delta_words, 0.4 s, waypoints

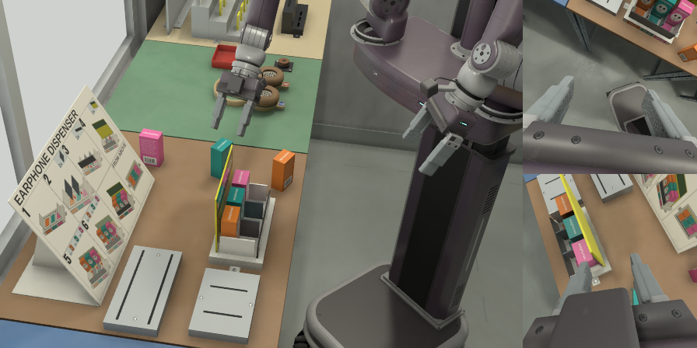R -33 939 1331, -26 75 -61, -92 0 39, 56. L 343 794 1070, -43 90 -6, -14 0 99, 94. Base. Camera 1958, 3 63 78, 100 -5 0

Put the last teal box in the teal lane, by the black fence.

R left 21 down 2 away 32 tipnear 1 ccw 26 L right 0 tipaway 0 B500500500
